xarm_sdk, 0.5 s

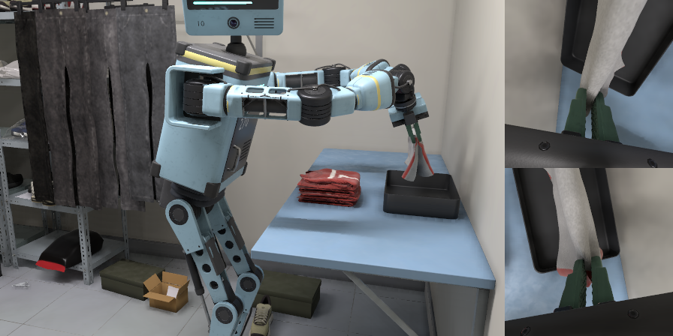R 655 51 1081, 32 34 -88, 94 2 35, 9. L 651 248 1083, 32 31 -89, -94 -1 -35, 8. Base. Camera 581 -1530 1361, -28 93 -25, 96 29 0
right.set_servo_cartesian([654.6, 51.4, 1081.1, 158.4, -18.1, 98.2])
right.set_gripper_position(66)
left.set_servo_cartesian([650.9, 248.2, 1082.6, -158.9, 16.5, -82.8])
left.set_gripper_position(65)
base.move(0.0, 0.0, 0.0)

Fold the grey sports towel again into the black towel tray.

right.set_servo_cartesian([654.4, 49.8, 1080.9, 158.4, -17.9, 97.9])
right.set_gripper_position(35)
left.set_servo_cartesian([650.7, 248.7, 1083.0, -158.8, 16.6, -82.7])
left.set_gripper_position(31)
base.move(2.1, 16.3, 0.0)
